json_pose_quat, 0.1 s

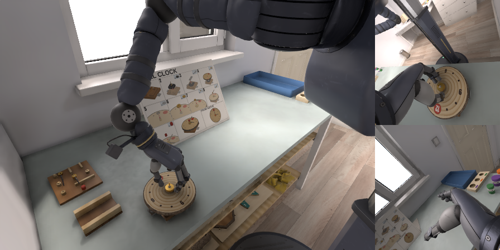R 435 -222 262, 36 88 -30, 92 -39 -3, 96, tips 15 -12 123, 21 106 124, 4 106 125, -13 107 122, -28 104 102. L 124 435 62, -1 0 -100, 35 94 -1, 32, tips 14 -24 124, 24 -70 125, 6 -71 125, -10 -41 63, -21 -39 57. Base. Camera -274 444 497, 84 -13 -52, -15 -99 0
{"right": {"position": [0.435, -0.222, 0.262], "rotation": [0.337, -0.677, -0.438, -0.486], "gripper": 0.096, "thumb": [0.015, -0.012, 0.123], "index": [0.021, 0.106, 0.124], "middle": [0.004, 0.106, 0.125], "ring": [-0.013, 0.107, 0.122], "little": [-0.028, 0.104, 0.102]}, "left": {"position": [0.124, 0.435, 0.062], "rotation": [0.004, -0.179, -0.984, 0.002], "gripper": 0.032, "thumb": [0.014, -0.024, 0.124], "index": [0.024, -0.070, 0.125], "middle": [0.006, -0.071, 0.125], "ring": [-0.010, -0.041, 0.063], "little": [-0.021, -0.039, 0.057]}, "base": [0.000, 0.000, 0.000]}

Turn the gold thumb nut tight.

{"right": {"position": [0.435, -0.223, 0.261]}, "left": {"rotation": [0.001, 0.060, -0.998, 0.000], "thumb": [0.015, -0.024, 0.124], "ring": [-0.010, -0.040, 0.065], "little": [-0.022, -0.040, 0.058]}}
